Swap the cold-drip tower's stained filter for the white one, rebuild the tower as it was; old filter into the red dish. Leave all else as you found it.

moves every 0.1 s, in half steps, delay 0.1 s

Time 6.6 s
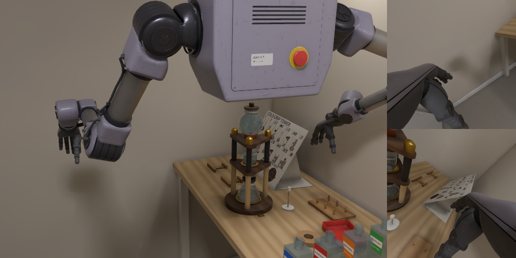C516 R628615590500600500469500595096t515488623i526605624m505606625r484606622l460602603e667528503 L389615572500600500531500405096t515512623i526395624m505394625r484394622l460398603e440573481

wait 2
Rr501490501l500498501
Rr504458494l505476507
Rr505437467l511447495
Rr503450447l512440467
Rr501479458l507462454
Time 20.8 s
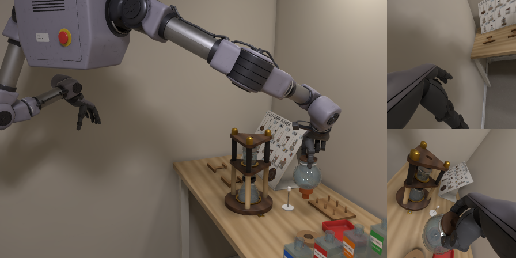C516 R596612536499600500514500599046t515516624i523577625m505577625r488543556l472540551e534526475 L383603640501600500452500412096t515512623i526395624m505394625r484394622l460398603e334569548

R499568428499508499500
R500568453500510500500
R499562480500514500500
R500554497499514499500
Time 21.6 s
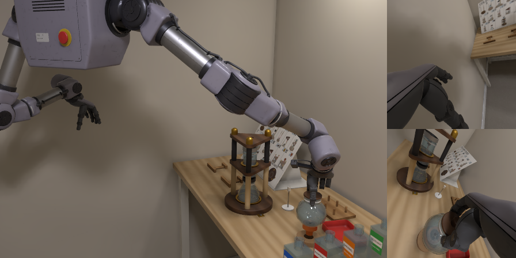C516 R595636521500600501528500596046t515516624i523577625m505577625r488543556l472540551e527541481 L383603640501600500452500412096t515512623i526395624m505394625r484394622l460398603e334569548

R503496500499500499500
hold
hold
hold
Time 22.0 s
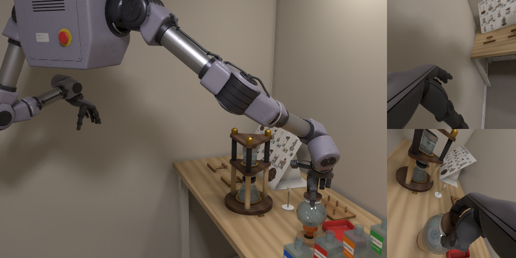C516 R595636521500600500528500596046t515516624i523577625m505577625r488543556l472540551e527541480 L383603640501600500452500412096t515512623i526395624m505394625r484394622l460398603e334569548

hold
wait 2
R503498500
hold
hold
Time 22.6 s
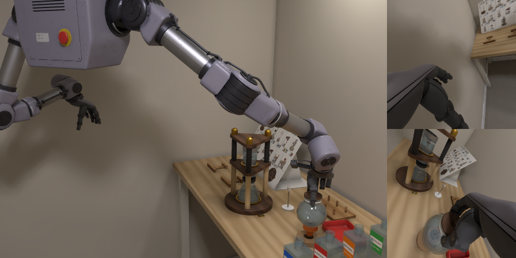C516 R596636521500600500528500596046t515516624i523577625m505577625r488543556l472540551e527541480 L383603640501600500452500412096t515512623i526395624m505394625r484394622l460398603e334569548

hold
hold
hold
R500500500
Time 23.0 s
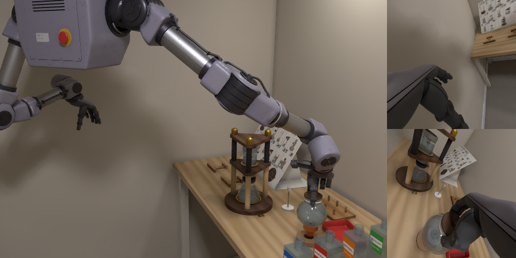C516 R596636521500600500528500596046t515516624i523577625m505577625r488543556l472540551e527541481 L383603640501600500452500412096t515512623i526395624m505394625r484394622l460398603e334569548

R497504503
R496506504
R497508503
R500508500
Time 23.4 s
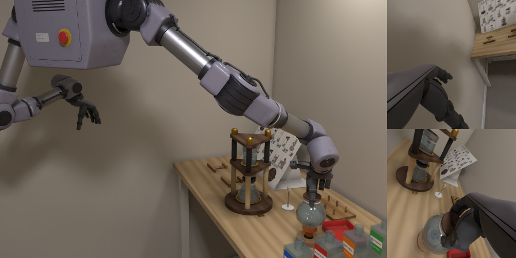C516 R595637521500600500528500596046t515516624i523577625m505577625r488543556l472540551e527542481 L383603640501600500452500412096t515512623i526395624m505394625r484394622l460398603e334569548

R500510500
R500508500
R500508500
R501508499
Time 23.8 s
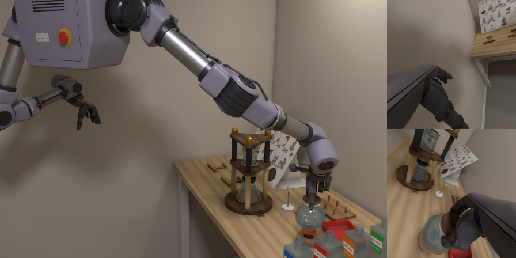C516 R595639521500600500528500596046t515516624i523577625m505577625r488543556l472540551e527543483 L383603640501600500452500412096t515512623i526395624m505394625r484394622l460398603e334569548

R500510500
R501508501
R501508501
R503508500
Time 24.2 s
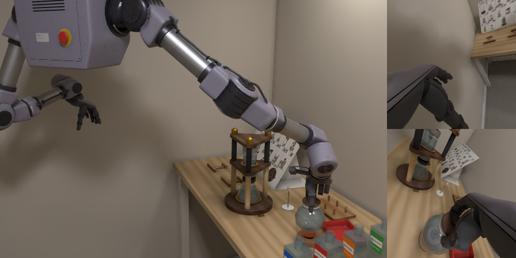C516 R595642521500600500528500596046t515516624i523577625m505577625r488543556l472540551e527545486 L383603640501600500452500412096t515512623i526395624m505394625r484394622l460398603e334569548

R501508499
R501508499
R500498500
R497498500
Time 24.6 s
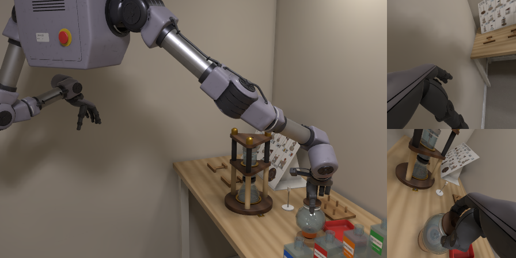C516 R596642521500600500528500596046t515516624i523577625m505577625r488543556l472540551e527546489 L383603640501600500452500412096t515512623i526395624m505394625r484394622l460398603e334569548

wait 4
R500500500t500511499i500495500m500494499
Rt500502500i500499500m500499500
Rt500499500i500501500m500501500
hold
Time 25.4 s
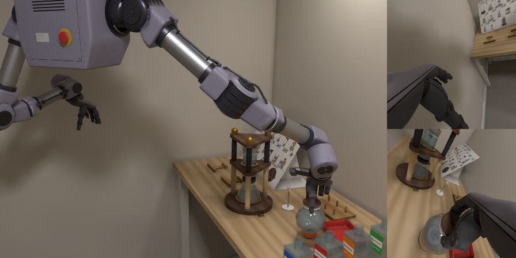C516 R595642521500600500528500596049t515514624i523578626m505578625r488543556l472540551e527545488 L383603640501600500452500412096t515512623i526395624m505394625r484394622l460398603e334569548

Rt500499500i500501500m500501500
Ri500501500m500501500
Rt500496500i500504500m500504500
Rt500493500i501508500m500507500r500498504l500499503
Rt500491500i501510500m500510500r500499505l501498505
Rr500499505l501498506
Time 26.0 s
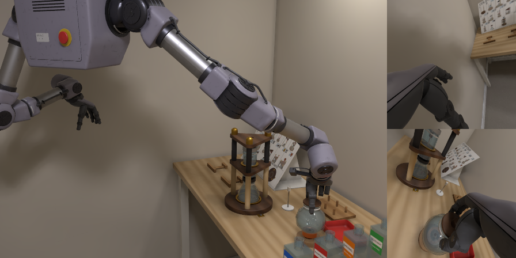C516 R595642521500600500528500596061t515508624i524585626m505584625r488542558l472539552e527545488 L383603640501600500452500412096t515512623i526395624m505394625r484394622l460398603e334569548

Rr500499505l500499505
Rr500499504l500500504
Rr500499504l500500502
hold
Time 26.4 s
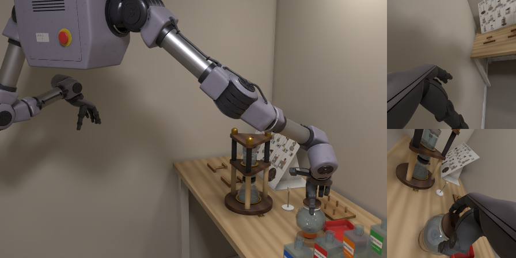C516 R595642521500600500528500596071t515503624i524590626m505590625r489541564l473538559e527545488 L383603640501600500452500412096t515512623i526395624m505394625r484394622l460398603e334569548

hold
R497500500
hold
hold
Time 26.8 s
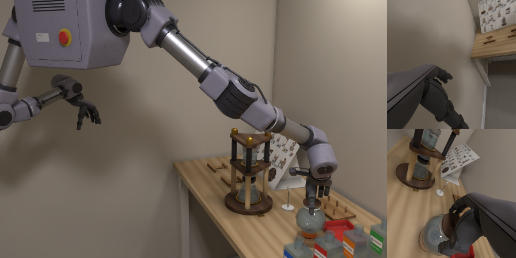C516 R595642521500600500528500596072t515503624i524590626m505590625r489540566l473538559e527545487 L383603640501600500452500412096t515512623i526395624m505394625r484394622l460398603e334569548

hold
R501496499500506500500
R501492499500514500500
R501488499500522500500
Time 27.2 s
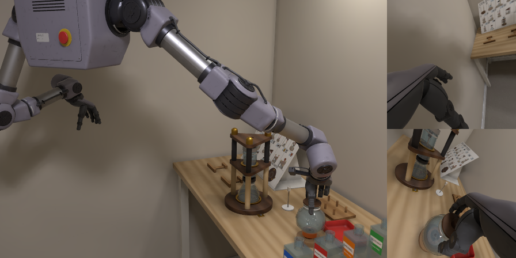C516 R595642521500600500531500595072t515503624i524590626m505590625r489540566l473538559e527545486 L383603640501600500452500412096t515512623i526395624m505394625r484394622l460398603e334569548

R500484500500528500500
R499480501500532500500
R499480501500534500500
R499480501501532499500
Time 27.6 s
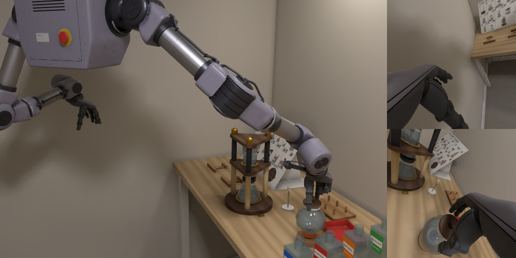C516 R595638521500600499550501587072t515503624i524590626m505590625r489540566l473538559e524543477 L383603640501600500452500412096t515512623i526395624m505394625r484394622l460398603e334569548

R499482501501530499500
R499482501500530500500
R500484503501530501500
R501482501503532500500
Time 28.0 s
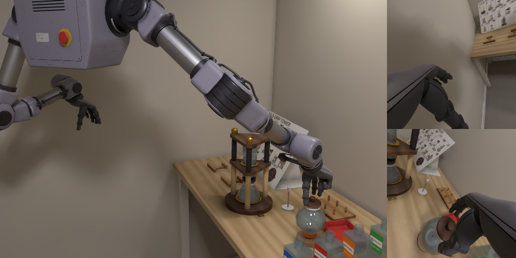C516 R595634521500600499567501574072t515503624i524590626m505590625r489540566l473538559e520541470 L383603640501600500452500412096t515512623i526395624m505394625r484394622l460398603e334569548

R500480500501532499500
R500482500500530500500
R500482503500528500500
R496478507499528499500
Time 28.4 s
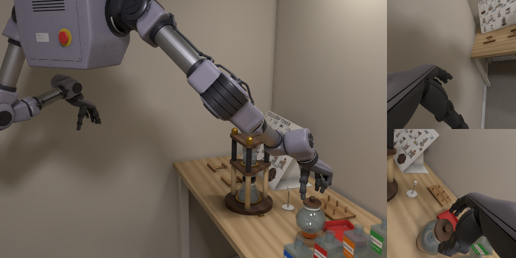C516 R595631521500600500581500558072t515503624i524590626m505590625r489540566l473538559e518541467 L383603640501600500452500412096t515512623i526395624m505394625r484394622l460398603e334569548

R488468516497528497500t500502500i500499500m500498500
R477450533494532497500t500506500i500495500m500495500
R465434552494536497500t500509500i499492500m500492500
R451428564496538499500t500511500i499490500m500490500
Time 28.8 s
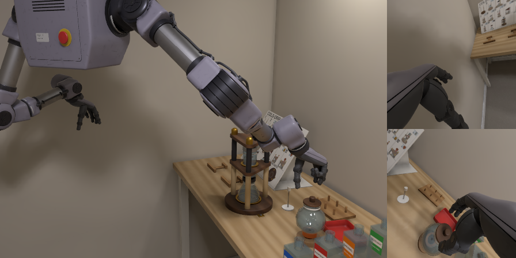C516 R592622526501600497592500539065t515507624i524587626m505587625r489540566l473538559e518539464 L383603640501600500452500412096t515512623i526395624m505394625r484394622l460398603e334569548

R441430571499540499500t500511500i499490500m500489500
R437434572500540500500t500501500i500497500m500497500
R434440573500538500500t501507499i500496499m500496499r500500499
R433446571503538500500t500499500i500498500m500499500r500499500
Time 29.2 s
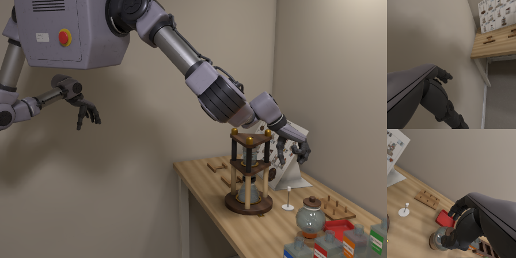C516 R580608540502600496599499512046t515516624i523577626m505577625r489540566l473538559e516543466 L383603640501600500452500412096t515512623i526395624m505394625r484394622l460398603e334569548

R430448574503540500500t500503500i500495500m500495500
R427452577504540501500t500502500i500499500m500499500
R424456580504538501500t501515498i500493499m500494499r500501498l500500499
R424464580504538501500t500500501i500499500m500499500r500501500l500500501
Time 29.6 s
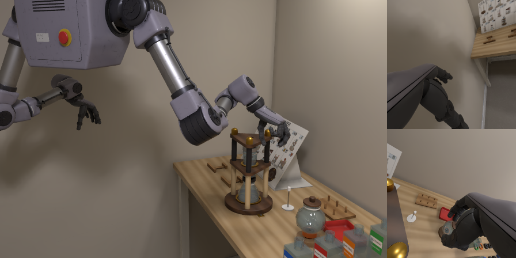C516 R566597555502600498599498484039t515520624i523573625m505574625r489540566l473538559e503563485 L383603640501600500452500412096t515512623i526395624m505394625r484394622l460398603e334569548

R424472577504536501500t500500501r500500501l500500501
R437492564501530501500t499495501
R453512547500524503500
R477520525499520504500
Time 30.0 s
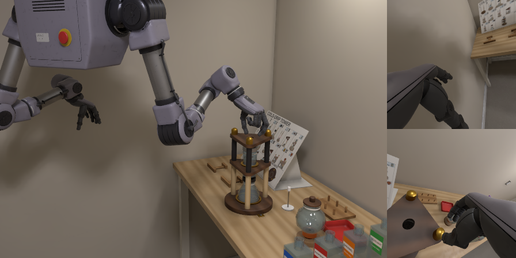C516 R552593569501600500592499461036t515522625i523572625m505572625r489540566l473538560e486575514 L383603640500600500452501412096t515512623i526395624m505394625r484394622l460398603e334569548

R490520510500520503500
R500518503500518500500
R500518500500518500500
R500518500500516500500
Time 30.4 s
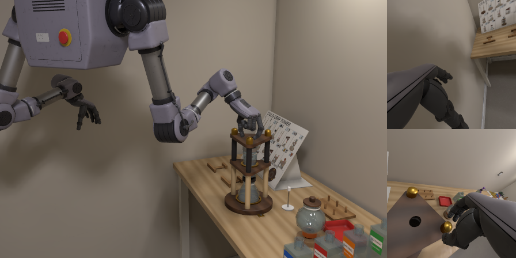C516 R550597571500600500586500448036t515521625i523572625m505572625r489540566l473538560e482575522 L383603640501600500452500412096t515512623i526395624m505394625r484394622l460398603e334569548

R500516500500516500500
R500516500500516500500
R501512501500514500500
R501508501500508500500
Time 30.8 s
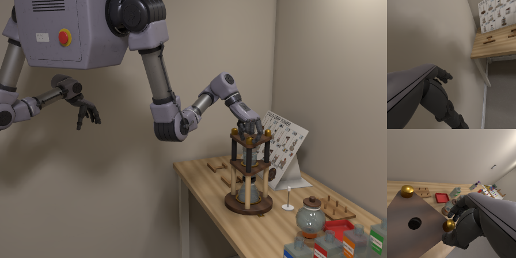C516 R550600571500600500579500439036t515521625i523572625m505572625r489540566l473538560e482575524 L383603640501600500452500412096t515512623i526395624m505394625r484394622l460398603e334569548

R500504500
hold
hold
Rt500503500i500499500m500499500
R500498500500502500500t500506500i500495500m500495500
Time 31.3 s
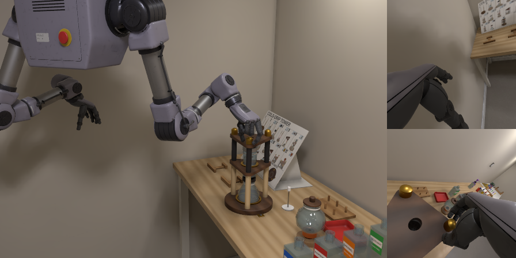C516 R550601571500600500578500437036t515521625i523572625m505572625r489540566l473538560e482575525 L383603640501600500452500412096t515512623i526395624m505394625r484394622l460398603e334569548

Rt500506500i499492500m500492500
R501500499500500500500t500506500i500495500m500490500
Rt500505500i500495500m500495500
R500500500500492500500t500505500i500501500m500501500
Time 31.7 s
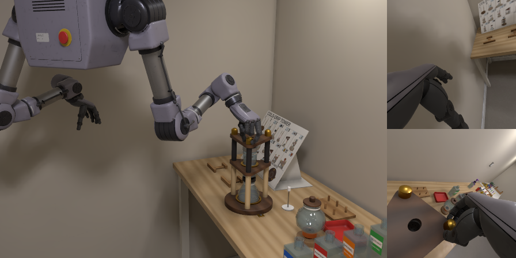C516 R551601571500600500577500437022t515528625i522566625m505565626r489540566l473538560e482575525 L383603640501600500452500412096t515512623i526395624m505394625r484394622l460398603e334569548

R499500501500456500500t501506498i500497499m500497498r500500499l500500499
R499502499500416500500t502514496i499493498m500492497r500500497l500500497
R500500497500390500500t502519493i499488497m500487495
R499500499500386500500t500522492i499488496m500487495r500500497l500500497
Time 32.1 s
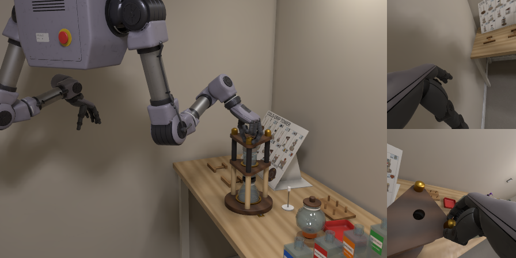C516 R550601571500600500596500470018t517531624i522564625m505564625r489540564l473538558e480576517 L383603640501600500452500412096t515512623i526395624m505394625r484394622l460398603e334569548

R499500499500384500500t500524490i499488496m500487494r500500497l500500498
R500498497500386500500t500527489i499487496m500486494r500500497l500500498
R500498497501384501500r500500497l500500498
R501498499501386501500r500501497l500501498
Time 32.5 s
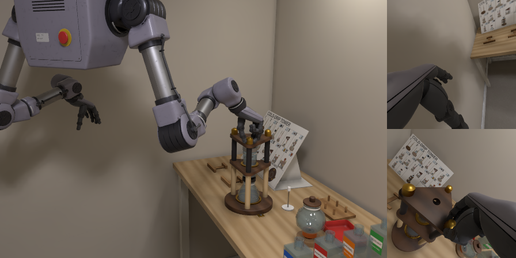C516 R550601571500600499587500549017t516531624i522563625m505564625r489540561l473538555e488571492 L383603640501600500452500412096t515512623i526395624m505394625r484394622l460398603e333569549

R503500497501386501500l500501498
R503500497501388501500r500501498l500501498
R504500498501392501500
R506500500500396503500i499489496r500501498l500501498
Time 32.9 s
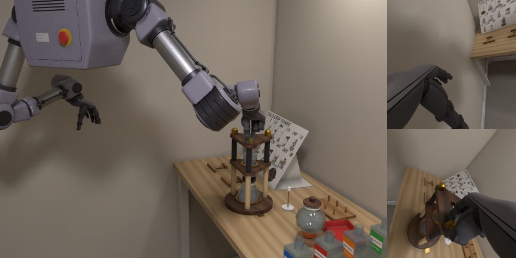C516 R550601570501600499524500597016t516531624i522562625m505564625r488541558l473539552e513549471 L383603640501600500452500412096t515512623i526395624m505394625r484394622l460398603e333569549

R506500500499398501500
R506500500500394500500t500526489m500487494r500501499l500501499
R506500503501388501500
R506500503500386503500
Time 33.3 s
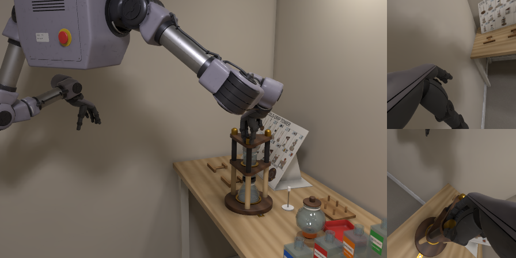C516 R550601570501600500453501588017t516531624i522563625m505564625r488542556l472540551e526540477 L383603640501600500452500412096t515512623i526395624m505394625r484394622l460398603e334569548

R504498504500386503500
R503498506499388501500
R502498507499416501500
R500498506499460501500
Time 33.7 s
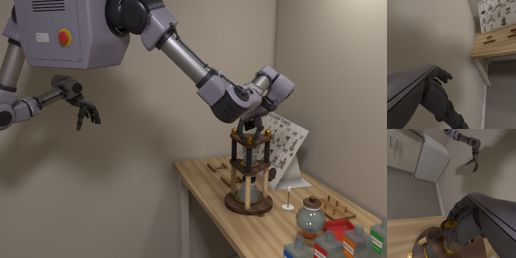C516 R551601570500600501404500529017t516531624i522563625m505564625r488542556l472540551e525552501 L383603640501600500452500412096t515512623i526395624m505394625r484394622l460398603e334569548

hold
hold
Rt499524491m500487495r500501500
R499498504500508500500t499511497i500495499m500494498
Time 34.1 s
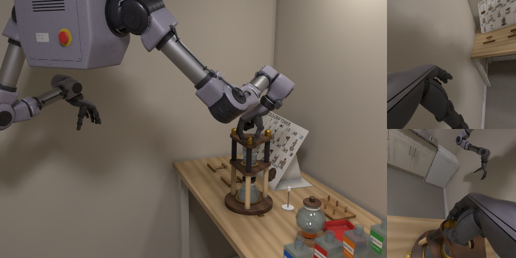C516 R551601570500600500402500520017t516531624i522563625m505564625r488542556l472540551e524554508 L383603640501600500452500412096t515512623i526395624m505394625r484394622l460398603e334569548

R499498504500546500500t500499500i500501500m500500501r500499500
R499500504501588499500m500501500r500499500
R499500501500608500500i500501500
R497500500500612500500t501500500m500501500
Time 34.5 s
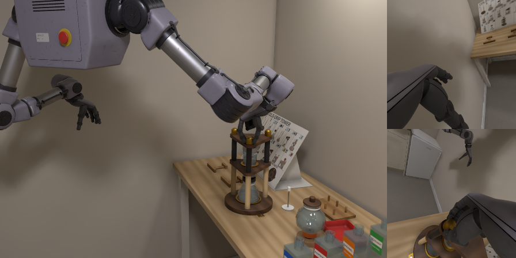C516 R551601570501600500418501557021t515529624i522565625m505565625r488542556l472540551e525551497 L383603640501600500452500412096t515512623i526395624m505394625r484394622l460398603e334569549

R499498501500612500500t501500500i500501500m500502500
R499500501503612500500t500497500i500503500m500504500
R497500503503608500500m500503499
R496498504503604500500i500502500m500501500
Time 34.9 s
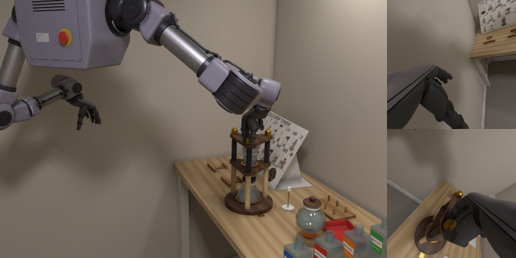C516 R551601570500600499482501598025t516527624i522567625m505568625r488542556l472540551e526540476 L383603640501600500452500412096t515512623i526395624m505394625r484394622l460398603e333569549

R496498504504606498500r500499504l500498504
R500500503503610497500t500499500m500500501r500499505l500499504
R501500501501614499500i500501500m500501500r500500506l500499504
R503498503501614499500r500499506l500499505
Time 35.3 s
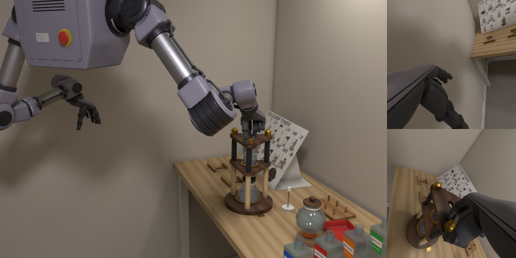C516 R550601571499600500554500584028t516525624i522569625m505568625r488541560l473539554e510553473 L383603640501600500452500412096t515512623i526395624m505394625r484394622l460398603e334569548

R501500501499616499500t499499500
R500502503499616499500r500499503l500499503
R500500503499614499500t500503500i500496500m500496500
R501500501497614500500t500504500l500500501
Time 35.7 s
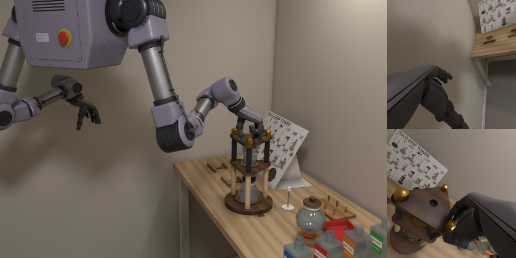C516 R550601571500600501598500520029t515525624i522569625m505569625r489540566l473538559e486573495 L383603640501600500452501412096t515512623i526395624m505394625r484394622l460398603e334569548

R501500501497618500500i500495500m500496500
R501500501497612500500t500503500i500495500m500496500
R500498500499586499500t500503500m500501500
Rt500503500i500501500m500501500
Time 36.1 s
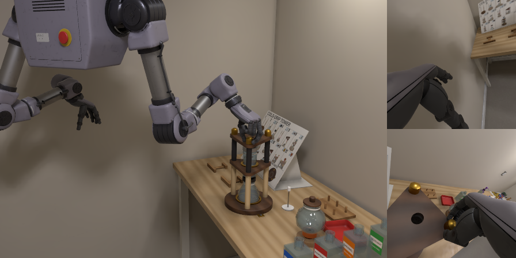C516 R551601571500600501583501445021t515528624i522564626m505565626r489540566l473538560e481575520 L383603640501600500452501412096t515512623i526395624m505394625r484394622l460398603e334569548

R497500500497480500500t500505499i500497499m500496499
R497502500497428500500t501512496i499492497m500492497r500500497l500500497
R497500497500396500500t501514495i499490497m500490496
R499500499500388500500t501516494i499490497m500491496r500500497
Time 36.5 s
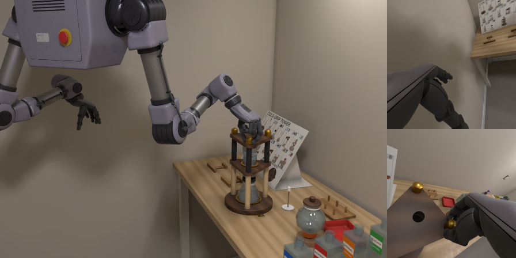C516 R551601571500600500594500466018t515531624i522563625m505565625r489540564l473538558e481576519 L383603640501600500452500412096t515512623i526395624m505394625r484394622l460398603e334569548

R499500499500386500500t501518494i499489497m500490497r500500497l500500498
R499498499500384500500t501520494m500490497l500500498
R499498499500384500500r500500497l500500498
R499500499501386501500t502521493r500501497l500500498
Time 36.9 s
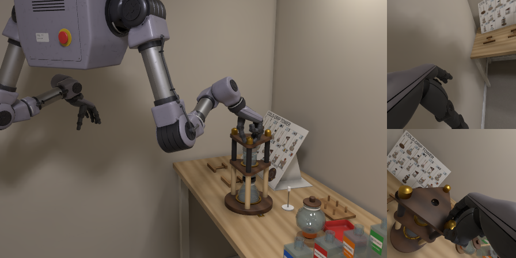C516 R550601571500600499590500544017t515530624i522562625m505564625r489540561l473538555e487572494 L383603640501600500452500412096t515512623i526395624m505394625r484394622l460398603e333569549

R500500497501388501500m500491496l500501498
R500500497501388501500r500501497l500501498
R501500499500392503500
R503500497500396503500
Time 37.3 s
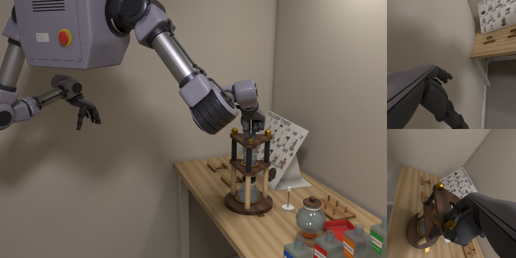C516 R550601571501600499530501596017t516530624i522562625m505564625r488541557l473539553e511551472 L383603640501600500452500412096t515512623i526395624m505394625r484394622l460398603e333569549

R504502498500398503500t501520493r500501499l500501499
R504500498500398503500
R504500498500396503500
R503500500500392503500
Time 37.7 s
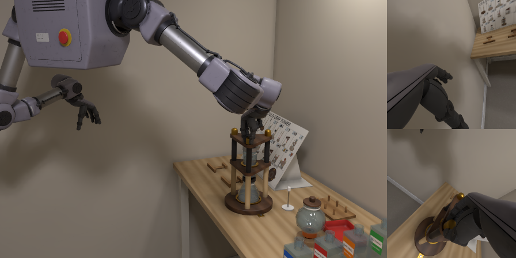C516 R550601570501600499459501591017t516531624i522562625m505563625r488542556l472539552e526539476 L383603640501600500452500412096t515512623i526395624m505394625r484394622l460398603e334569548

R504500501500386503500
R503500503499386501500
R503500503499402501500t500512496i500493498m500495498
R500498503499446501500t500502500i500499500m500499500
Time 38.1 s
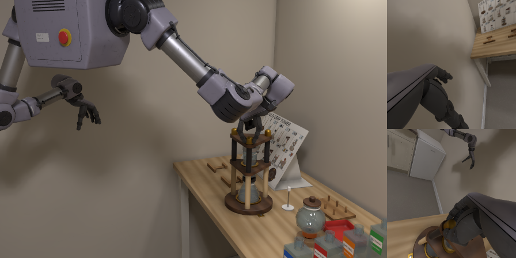C516 R551601570501600501406500535017t516531624i522563625m505564625r488542556l472540552e525551498 L383603640501600500452500412096t515512623i526395624m505394625r484394622l460398603e334569548

R500498503499500501500t500499500i500501500m500501500
R499500501499556499500
R500500500499594499500t499500500m500501500
R499500499500612500500i500500499m500502500
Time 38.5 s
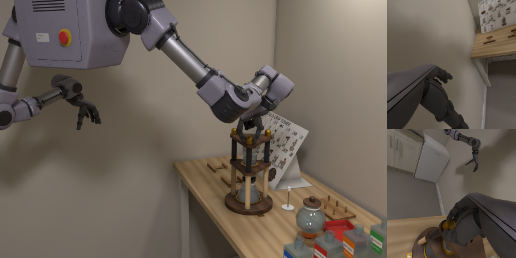C516 R551601570501600500411501546022t516528624i522565626m505565625r488542556l472540552e525552502 L383603640501600500452500412096t515512623i526395624m505394625r484394622l460398603e334569548

R499500501501612501500t500497500i500503500m500504500
R499500501501610501500
R497500500503606500500i500503500m500502500
R496498502503604500500t500499500i500502500r500499504l500499503
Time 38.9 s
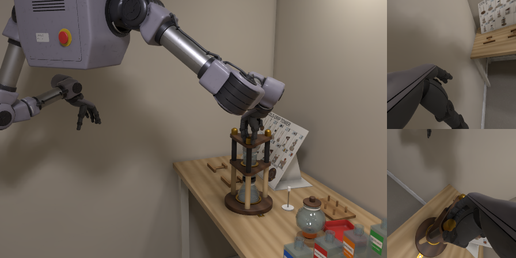C516 R551601570500600499468501595027t516526624i522567626m505569625r488542556l472540552e526541478 L383603640501600500452500412096t515512623i526395624m505394625r484394622l460398603e333569549

R496498504503604500500r500499505l500499504
R497498506503608500500t499499500r500499505l500498505
R500500503501612499500r500499506l500499504
R501500501500616497500m500501500r500499505l500499504
